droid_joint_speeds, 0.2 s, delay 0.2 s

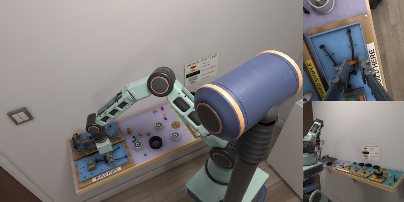R joints -10 43 33 92 -28 54 -17, 481 294 48, -1 -1 -100, -94 35 0, 24. Torso joints 354. Base. Camera -161 465 1005, 57 -43 -70, -68 -72 -11

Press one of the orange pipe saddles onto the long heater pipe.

[0.00, 0.00, 0.00, 0.00, 0.00, -0.01, 0.00, 0.72, 0.000, 0.000, 0.000, 0.00]
